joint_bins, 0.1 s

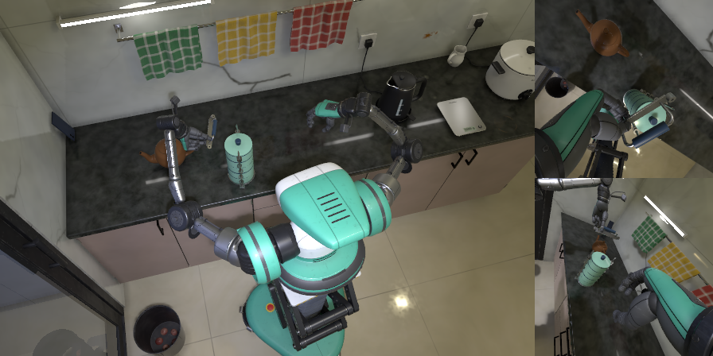R joints 76 61 -20 124 97 -95 21, 370 -186 1280, 14 11 -98, 76 62 17, 36, tips 15 21 124, 24 72 125, 6 72 125, -10 40 66, -21 39 59. L joints 79 35 -33 72 81 -114 95, 551 189 1188, -22 -83 -51, -40 -40 83, 0, tips 15 -42 124, 22 -55 125, 6 -55 124, -10 -43 56, -22 -42 50. Torso joints 298. Base. Camera -447 374 2518, 48 -21 -85, -41 -91 -1

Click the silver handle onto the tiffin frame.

128 128 128 128 128 128 128 97 128 128 128 128 128 128 128 128 128 128 128 128 128 128 128 126 129 124 130 140 133 140 0 128 128 128 128 128 128 128 128 128 128 128 128 128 128 128 128 128 128 128
